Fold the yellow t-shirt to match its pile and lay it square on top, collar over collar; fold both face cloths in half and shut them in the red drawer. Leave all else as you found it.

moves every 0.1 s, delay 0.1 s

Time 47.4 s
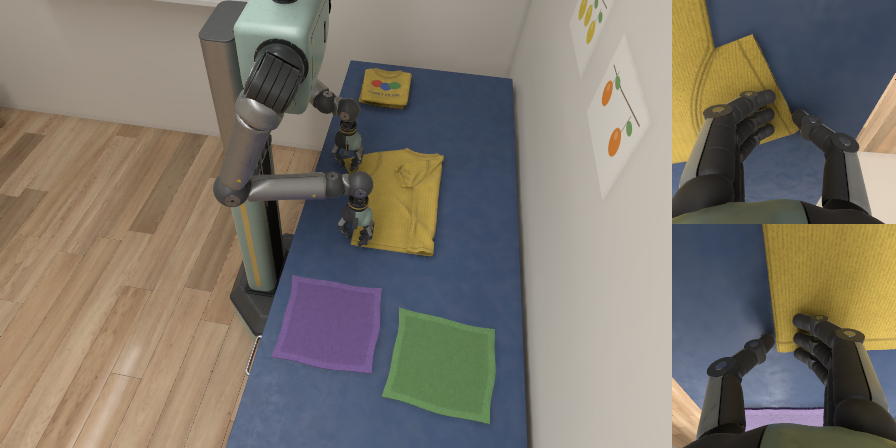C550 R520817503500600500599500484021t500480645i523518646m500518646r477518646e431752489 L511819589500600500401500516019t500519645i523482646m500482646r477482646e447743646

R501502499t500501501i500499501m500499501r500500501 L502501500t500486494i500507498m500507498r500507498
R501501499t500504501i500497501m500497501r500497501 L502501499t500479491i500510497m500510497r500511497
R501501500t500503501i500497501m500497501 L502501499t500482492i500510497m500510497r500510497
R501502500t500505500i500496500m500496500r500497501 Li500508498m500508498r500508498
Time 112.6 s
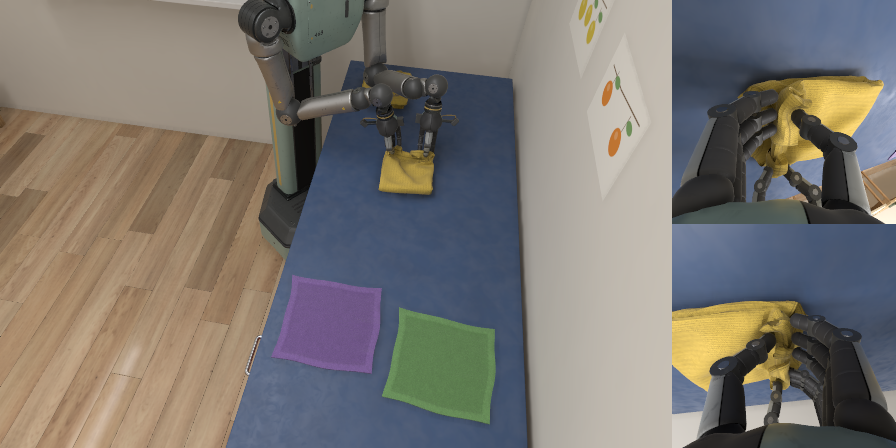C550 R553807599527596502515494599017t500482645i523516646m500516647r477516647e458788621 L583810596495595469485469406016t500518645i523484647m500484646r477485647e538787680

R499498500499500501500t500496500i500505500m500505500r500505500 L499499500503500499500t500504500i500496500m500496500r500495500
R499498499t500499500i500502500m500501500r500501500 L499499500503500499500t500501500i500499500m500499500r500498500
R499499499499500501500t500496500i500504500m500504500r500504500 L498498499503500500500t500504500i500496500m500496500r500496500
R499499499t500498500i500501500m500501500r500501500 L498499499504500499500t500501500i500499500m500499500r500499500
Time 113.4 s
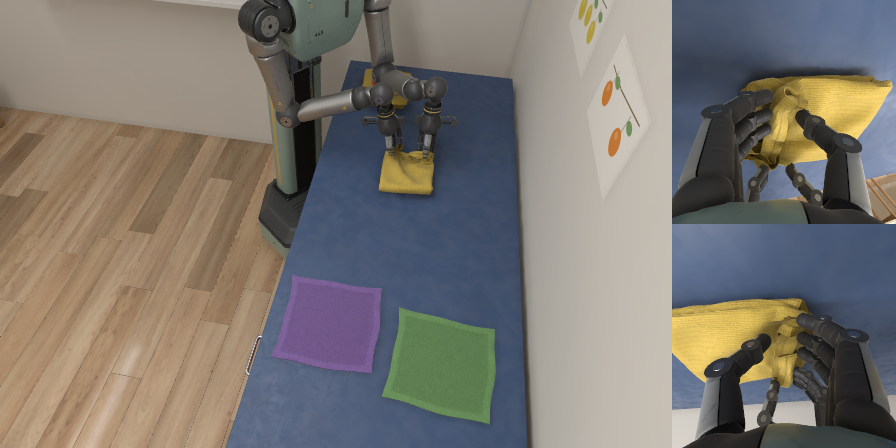C550 R553806598525597498516498599029t500476645i523523646m500523647r477523647e458787617 L582809595497598479484478404027t500523645i523479647m500478647r477478647e546786679

R499499496t500495500i500504500m500504500r500504500 L497499496503500499500t500504500i500496500m500496500r500496500
R499499496499500501500t500499500i500501500m500501500r500501500 L497499496504500499500t500501500i500499500m500499500r500499500
R499499496t500496500i500504500m500504500r500504500 L496499496504500499500t500504500i500496500m500496500r500496500
R499499496499500500500t500493500i500507500m500507500r500507500 L497498496503500499500t500507500i500494500m500494500r500494500
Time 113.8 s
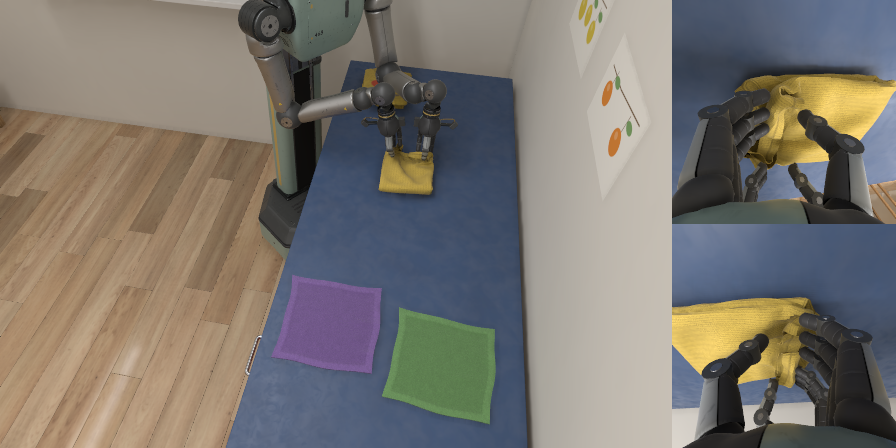C550 R553806596524597497516499599035t500473645i523526646m500526647r477525647e459787616 L581809593498599484484484403032t500525645i523476647m500475647r477475647e550785677

Rt500490500i500510500m500510500r500510500 L498499498t500510500i500490500m500491500r500491500
R499499499 Lt500510500i500491500m500491500r500491500
Lr500494500
hold
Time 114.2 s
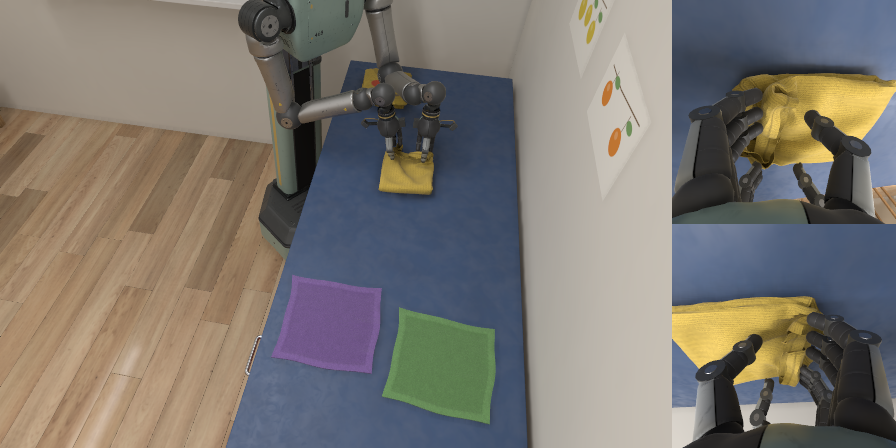C550 R553806595524597497516500599053t500464645i523535646m500535647r477535647e459787615 L581809592498599486484486402051t500535645i523466647m500466647r477466647e552784675

hold
hold
L498499500
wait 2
L499499500
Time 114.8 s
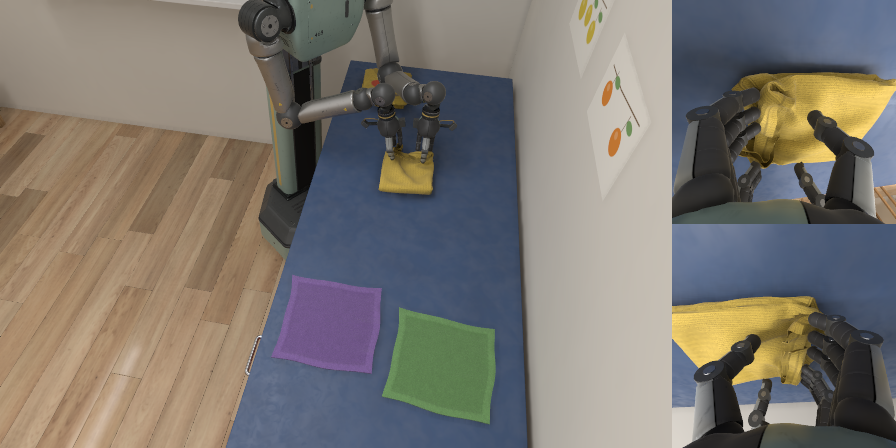C550 R553806595524597497516500599055t500463645i523536646m500536647r477536647e459787615 L580809592498599486484486402055t500537645i523465647m500464647r477465647e551784675

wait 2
R499503501 L499502501501500500500
R499506502501500501500 L499506501
R500507503 L499507502501500500500
R501506504501500500500 L500506504502500500500
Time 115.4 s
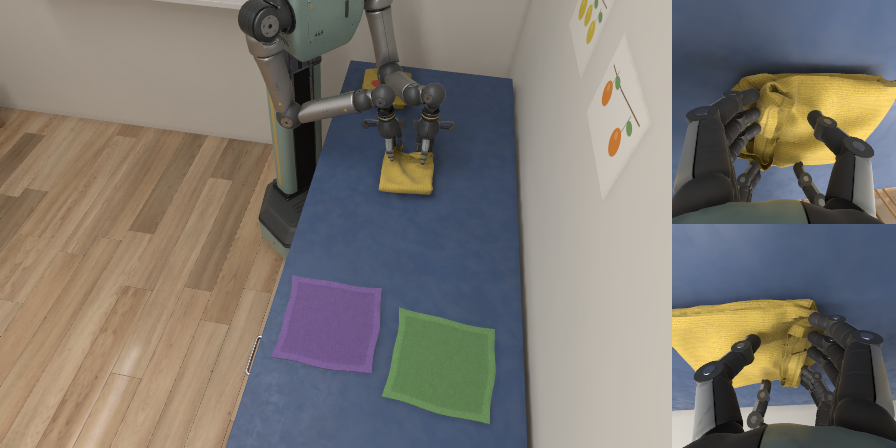C550 R553808595523597497516499599055t500463645i523536646m500536647r477536647e459787616 L580811592498599487484487402055t500537645i523465647m500464647r477465647e551784675

R501505505502500500500 L500505505
R502504505 L500504505501500500500
R502503506501500500500 L500503506501500500500
R501503508501500500500 L500503508
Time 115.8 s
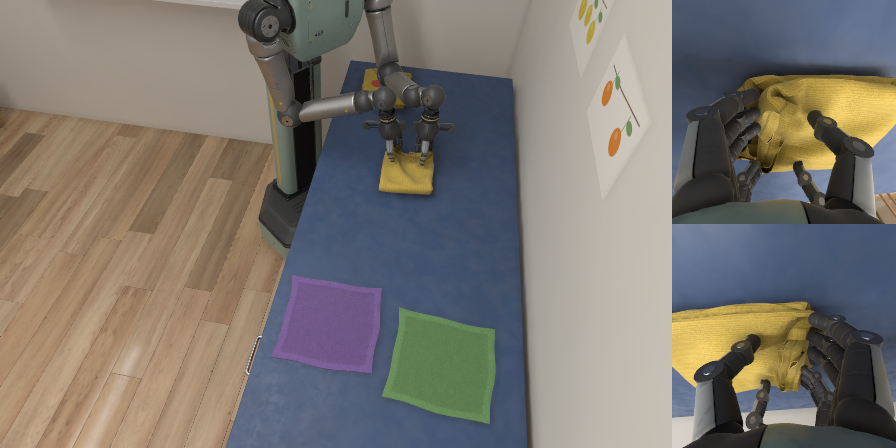C550 R554810597523597499516497599055t500463645i523536646m500536647r477536647e459787618 L581813594498599489484489402055t500537645i523465647m500464647r477465647e551784676

R501502510 L501502510
R502501511501500500500 L501501511
R502501511 L501499511
R501500510 L501499510
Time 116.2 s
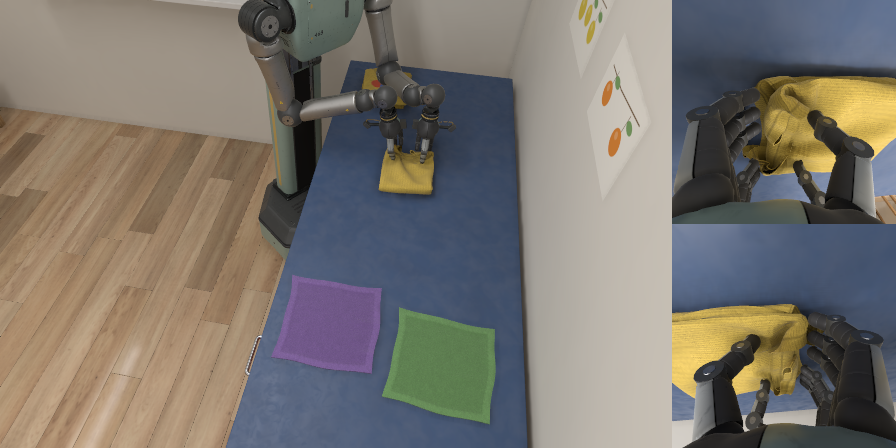C550 R555812601522597501516495599055t500463645i523536646m500536647r477536647e459787619 L581814598498599490484489402055t500537645i523465647m500464647r477465647e551785680

R501499510 L502499510
R501499510 L501499510499500500500
R501499510 L501499511
R501499510 L501499511
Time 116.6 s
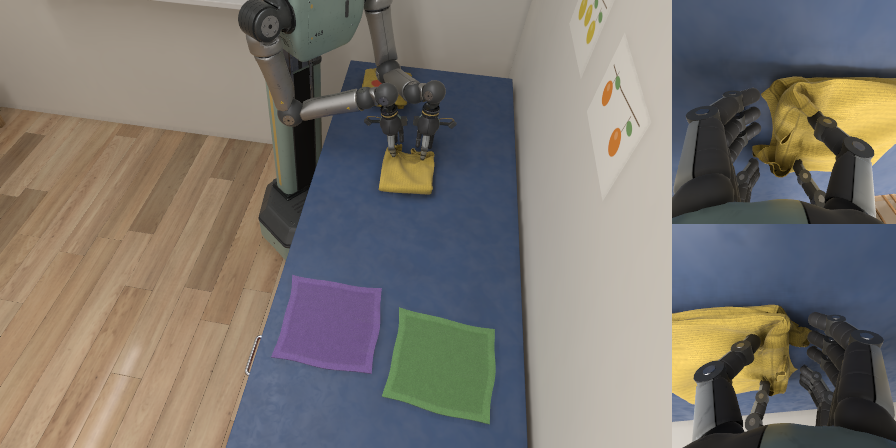C550 R556812606522597501516495599055t500463645i523536646m500536647r477536647e459787620 L582814602498599489484488402055t500537645i523465647m500464647r477465647e550786683

R501498510 L501499510
R501499510 L501499510499500500500
R501499509 L501499510
R500499509 L501500509
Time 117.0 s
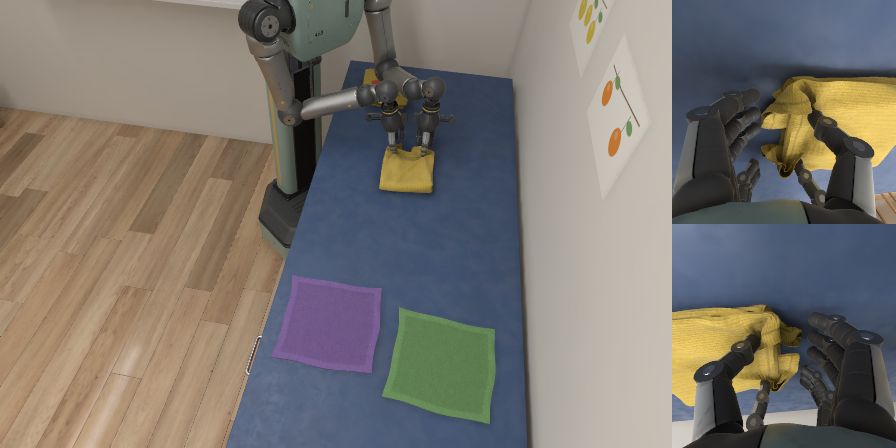C550 R557811610522597501516495599055t500463645i523536646m500536647r477536647e459787620 L583814607498599488484487402056t500538645i523465647m500464647r477465647e549787687

R500499509 L501500509
R501500509 L501500509
R501500509 L501500509
R501500509 L501499509499500500500
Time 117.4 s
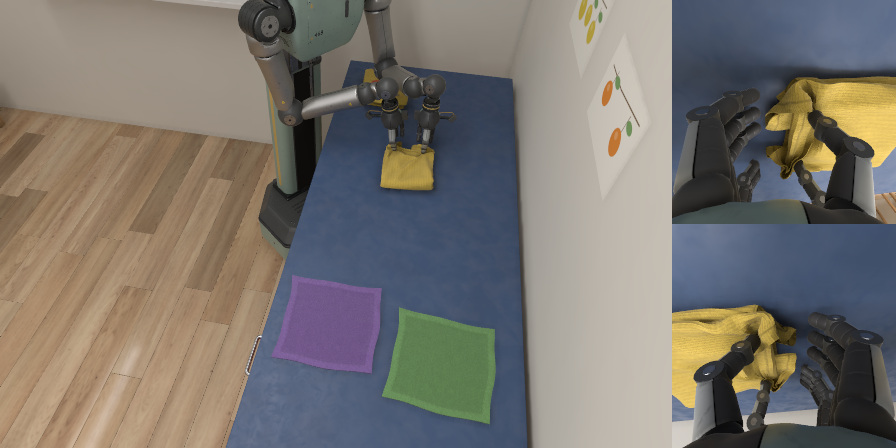C550 R557812614522597501516495599055t500463645i523536646m500536647r477536647e460787620 L583814611498599488484487402056t500538645i523465647m500464647r477465647e549787690

R501500509 L500500509
R501500509 L500501509
R501500508 L501500508
R501500507 L501500507
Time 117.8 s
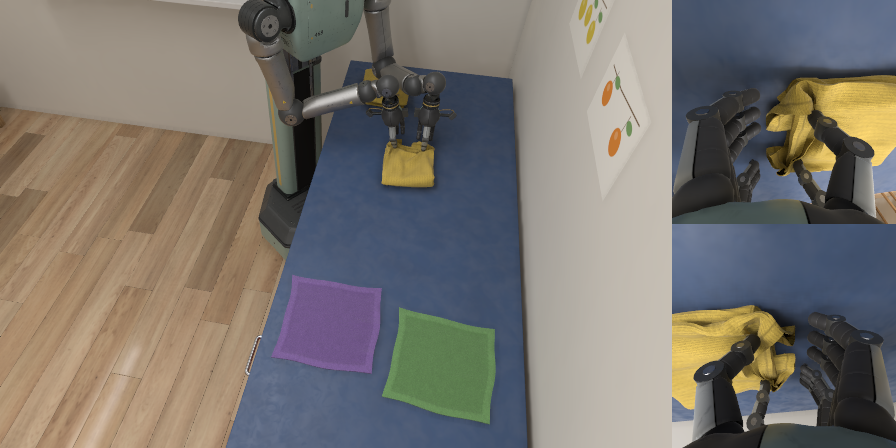C550 R558812618522597501516495599055t500463645i523536646m500536647r477536647e460787620 L584815614497599487484486402056t500538645i523465647m500464647r477465647e547788694

R500500505 L500500505
hold
hold
hold
hold
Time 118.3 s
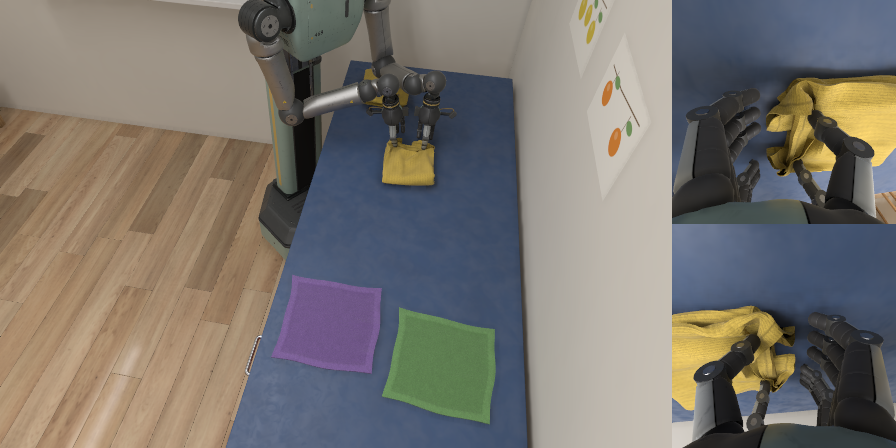C550 R558812619522597501516495599055t500463645i523536646m500536647r477536647e460787620 L584815616497599487484487402056t500538645i523465647m500464647r477465647e547788695

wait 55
R499499501 L499499501499500500500
R501497506499500499500 L500498505
R503496511 L501496509
R503495511 L501494511
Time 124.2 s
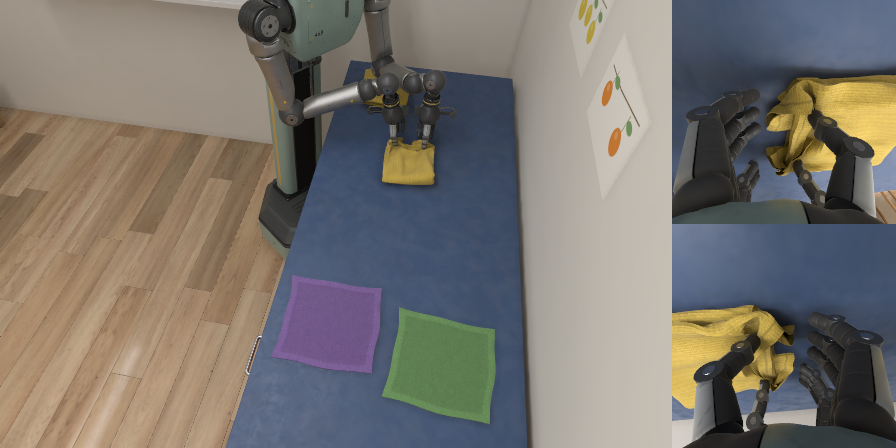C550 R559811621523597500516496599055t500463645i523536646m500536647r477536647e460787619 L584814617497599486484486402056t500538645i523465647m500464647r477465647e546788696

R502494509500500499500e504499495 L501494510499500500500
R500493506e503499494 L500493508
R498492504499500499500e501499496 L499492506
R497491504 L499491504499500500500e494501499
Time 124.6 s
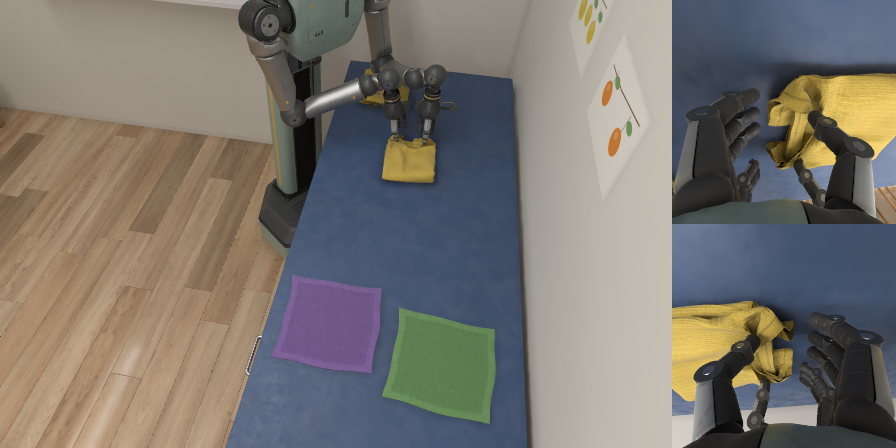C550 R559809624524597500516496599055t500463645i523536646m500536647r477536647e462787617 L585812621497599485484485403056t500538645i523465647m500464647r477465647e546788699

R496491503 L500491503e488502496
R495490500499502498500 L499491502498502498500e491502499
R493489497497504498500 L498489500497504495500e496501503
R489488494497505498500 L497488499497505494500
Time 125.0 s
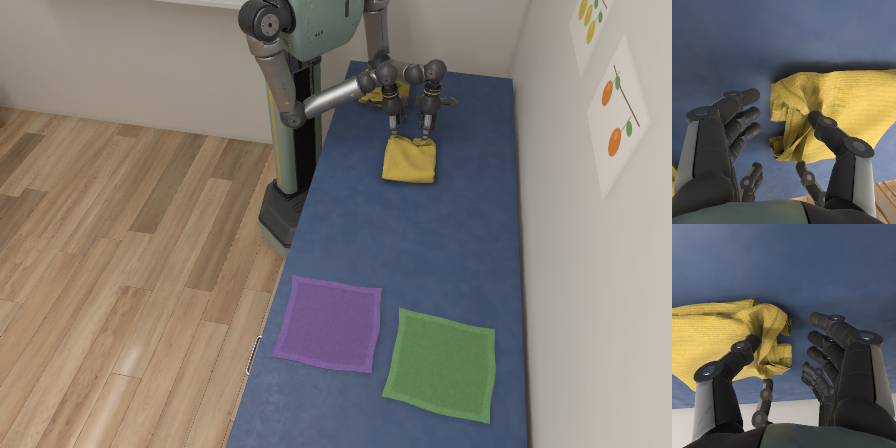C550 R558805625526597498518497598055t500463645i523536646m500536647r477536647e462786616 L585808622499598482481483403056t500538645i523465647m500464647r477465647e543789699

R486487490498505498500 L497487499497505495500
R484486486498505498500 L497486498496505495500
R482485482497505498500 L497484497496505495500
R479484480497505498500 L497483496496505495500
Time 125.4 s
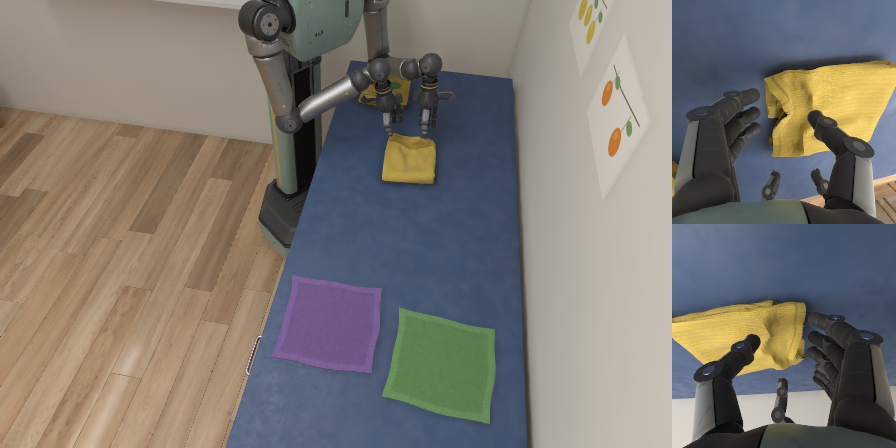C550 R552800620528596492525500597055t500463645i523536646m500536647r477536647e459786608 L584803621505597477473480406056t500538645i523465647m500464647r477465647e543789701

R479485480497505499500 L496484495497505495500
R487491487 L497490497498503497500
R495496496
R499499501500500500500
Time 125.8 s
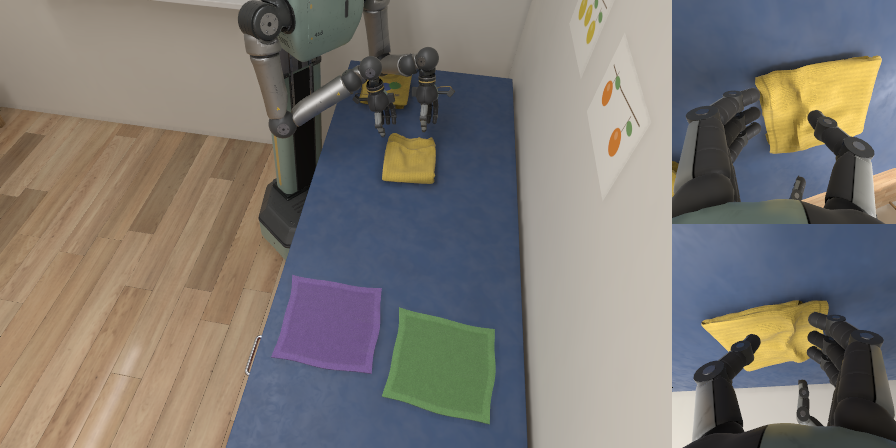C550 R546795612529595488530503595055t500463645i523536646m500536647r477536647e454786601 L584797619510596473466478409056t500538645i523465647m500464647r477465647e544788701

hold
hold
hold
R491500490499500500500 L497499496501506498500
R483501479498500500500 L496499493502512496500
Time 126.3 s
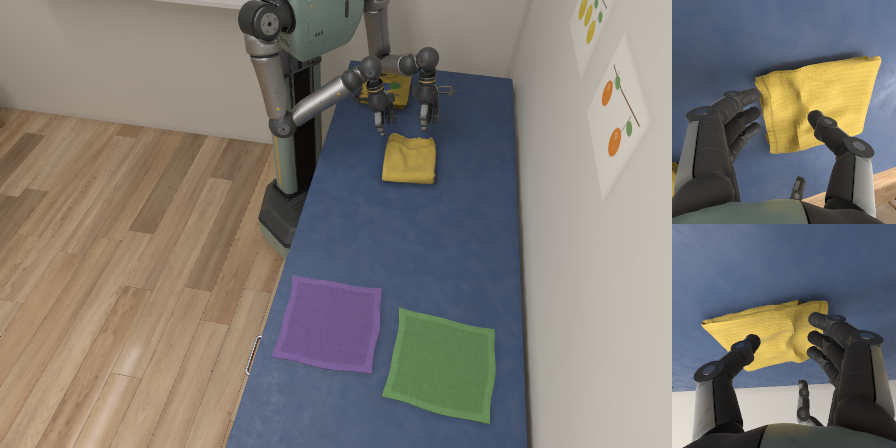C550 R546795613530595488530503595055t500463645i523536646m500536647r477536647e454786601 L584797619509596473466478409056t500538645i523465647m500464647r477465647e544788701

R479501475498500501500e478499492 L496499491503514495500
R479501477498500501500e480499492 L496499491503513496500
R480501476498501501500 L496499491502513496500
R480502477498501501500 L496499491502514496500
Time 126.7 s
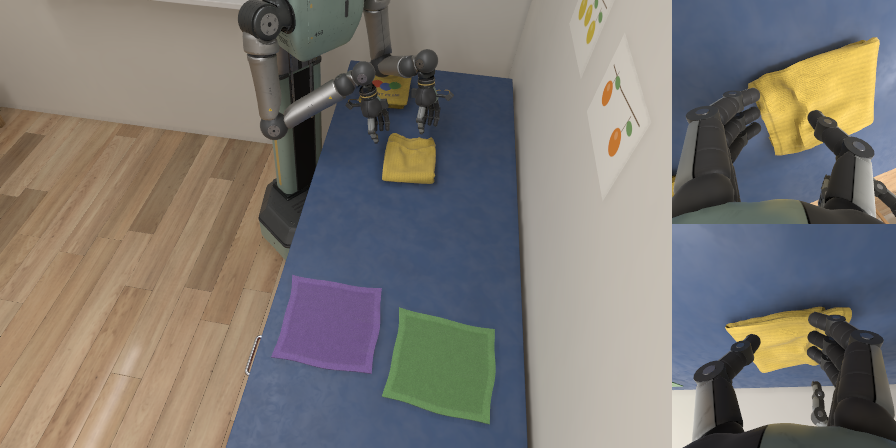C550 R538795603529595485530505595055t500463645i523536646m500536647r477536647e445786598 L583797616510596476448484416056t500538645i523465647m500464647r477465647e546788698

R481502478498501501500 L496499491502514496500
R482501478497500501500 L496499492502513496500
R482502478 L496499491502513496500
R482502477498500500500 L495499491502513496500
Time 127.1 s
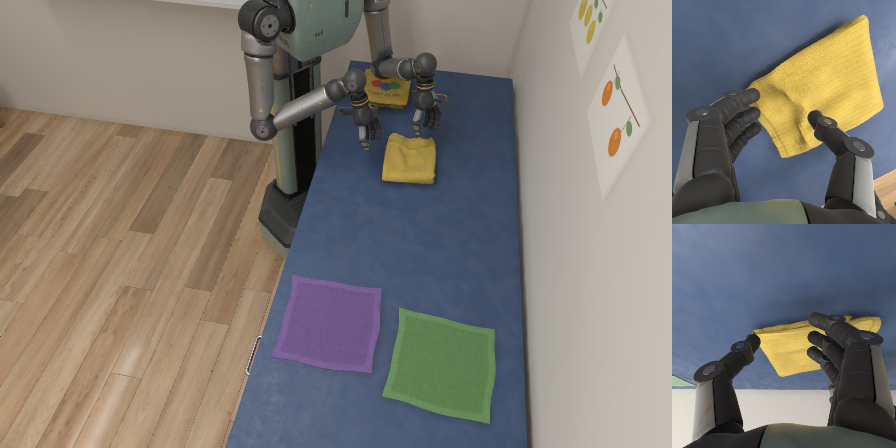C550 R531796592527594482531509595055t500463645i523536646m500536647r477536647e437786598 L581797611511597477431490428056t500538645i523465647m500464647r477465647e546788695

R482502478497501501500 L495499491502513496500
R482502479 L496499491502514495500
R483502479498501501500e487498501 L496499490502514495500
R483502479499500501500e489499503 L495499491502513496500
